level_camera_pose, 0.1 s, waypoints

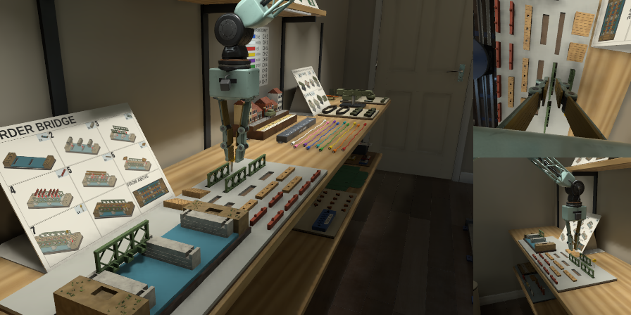R -7 311 1080, 0 100 -1, -89 0 45, 19. Camera 430, 0 29 96, 100 0 0
R498578520500600499411500545019

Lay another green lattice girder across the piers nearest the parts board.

R499584522499600501411499545019
